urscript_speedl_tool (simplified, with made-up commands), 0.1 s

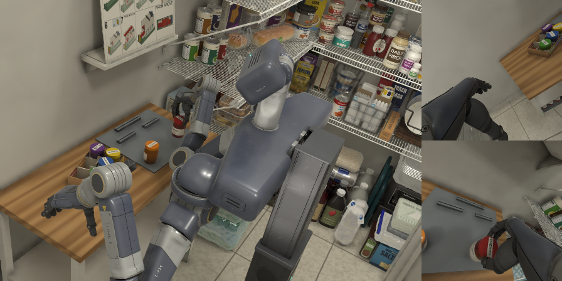R 50 934 1502, 0 100 0, -57 0 82, 43, tips 15 16 124, 25 75 125, 6 75 125, -9 40 60, -21 40 54. L -188 829 788, 0 100 0, 87 0 -50, 96, tips 15 12 123, 21 -106 124, 4 -106 125, -13 -107 122, -28 -104 102. Base. Camera 1070, 10 56 82, 98 -18 0

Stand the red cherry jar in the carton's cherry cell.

right: speedl(in_tool([0.149, -0.024, -0.084, 0.00, 0.00, 0.00]), a=5)
right: rq_move(179)
right: set_thumb([0.000, 0.000, 0.000])
right: set_index([0.000, 0.000, 0.000])
right: set_middle([0.000, 0.000, 0.000])
right: set_ring([0.000, 0.000, 0.000])
right: set_little([0.000, 0.000, 0.000])
left: speedl(in_tool([0.000, 0.000, 0.000, 0.00, 0.00, 0.00]), a=5)
left: rq_move(0)
left: set_thumb([0.000, 0.000, 0.000])
left: set_index([0.000, 0.000, 0.000])
left: set_middle([0.000, 0.000, 0.000])
left: set_ring([0.000, 0.000, 0.000])
left: set_little([0.000, 0.000, 0.000])
set_base([0.000, 0.000, 0.00])
